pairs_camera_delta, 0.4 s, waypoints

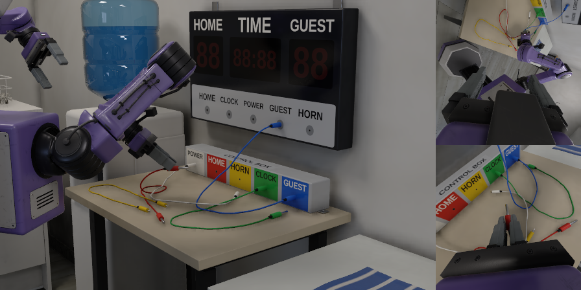R -134 53 1624, 77 64 9, -6 21 -98, 12. L -483 -212 1709, 58 78 -24, 60 -61 -52, 94. Camera 1305, 0 -98 -21

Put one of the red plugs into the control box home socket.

R: position x=-6 y=-11 z=+50 rotation rx=-0.1 ry=-20.8 rz=-4.5 grip=-12 | L: position x=-1 y=+0 z=+0 rotation rx=+0.0 ry=-0.2 rz=-0.1
